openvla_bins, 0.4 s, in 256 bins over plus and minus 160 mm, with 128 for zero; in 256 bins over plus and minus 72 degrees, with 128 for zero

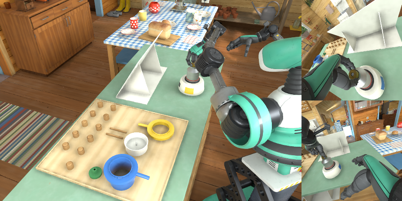R 508 -291 1403, -57 82 2, -68 -48 55, 96, tips 15 -12 123, 21 106 124, 4 106 125, -13 107 122, -28 104 102. L 245 -212 1341, 0 77 63, 96 -17 21, 28, tips 16 -24 125, 24 -66 126, 7 -68 126, -10 -40 66, -21 -39 60. Base. Camera 858, 0 -78 -63

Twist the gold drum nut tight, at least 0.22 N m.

128 128 128 128 128 128 255 128 128 128 128 128 128 128 128 128 128 128 128 128 128 128 127 128 129 128 187 175 27 130 104 120 127 142 125 128 141 124 128 128 124 128 127 125 128 128 128
